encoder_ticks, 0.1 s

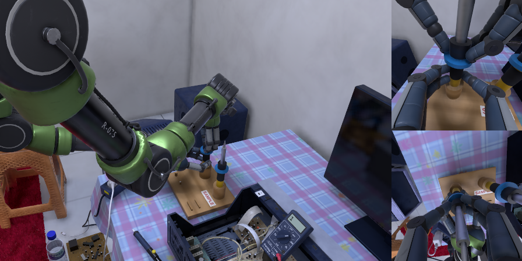R joints -19 25 74 29 -73 128, 626 10 150, 0 -3 -100, -37 -93 3, 17, tips 0 -17 145, 12 16 146, -12 19 146. L joints -16 1 72 88 -38 3, 619 8 91, 91 -22 -34, -23 -97 0, 16, tips 0 15 145, 12 -17 146, -12 -18 146. Torso joints 504. Base. Camera 14 -601 800, 55 61 -57, 76 -65 5
1836,2333,2894,2378,1212,3505,17,0,-17,145,12,16,146,-12,19,146,1871,2054,2865,3051,1616,2081,16,0,15,145,12,-17,146,-12,-18,146,504,0,0,2048

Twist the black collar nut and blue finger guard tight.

1799,2290,2958,2168,1339,3886,3,0,-11,143,12,12,145,-12,13,145,1871,2055,2863,3053,1617,2080,1,0,-6,135,12,5,137,-12,-1,139,504,0,0,2048
